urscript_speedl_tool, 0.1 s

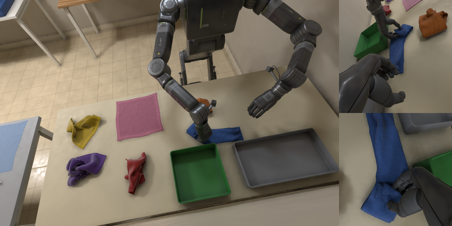R 80 876 371, -33 89 32, 63 46 -62, 23, tips 15 27 125, 21 66 126, 4 66 125, -13 66 122, -28 68 109. L 369 793 447, 0 100 0, 89 0 46, 41, tips 15 -19 124, 21 -75 125, 4 -75 125, -13 -76 122, -28 -78 109. Base. Camera 910, -9 87 49, 99 10 0

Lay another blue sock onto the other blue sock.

speedl(in_tool([-0.004, 0.023, -0.020, -0.42, -0.02, 0.02]), a=5) # right
rq_move(192) # right
set_thumb([0.000, 0.000, 0.000]) # right
set_index([0.000, 0.000, 0.000]) # right
set_middle([0.000, 0.000, 0.000]) # right
set_ring([0.000, 0.000, 0.000]) # right
set_little([0.000, 0.000, 0.000]) # right
speedl(in_tool([0.000, 0.000, 0.000, 0.00, 0.00, 0.00]), a=5) # left
rq_move(146) # left
set_thumb([0.000, 0.000, 0.000]) # left
set_index([0.000, 0.000, 0.000]) # left
set_middle([0.000, 0.000, 0.000]) # left
set_ring([0.000, 0.000, 0.000]) # left
set_little([0.000, 0.000, 0.000]) # left
set_base([0.000, 0.000, 0.00])
